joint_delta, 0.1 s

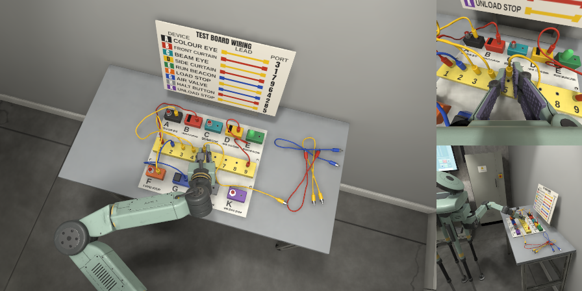R joints -77 95 78 132 130 85 -80, 750 138 952, 73 31 -61, 40 -91 2, 13. Torso joints 602. Base. Camera 444 -62 2020, 31 15 -94, 42 -91 -1

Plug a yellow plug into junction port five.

R500500504504506501497494 B500500500
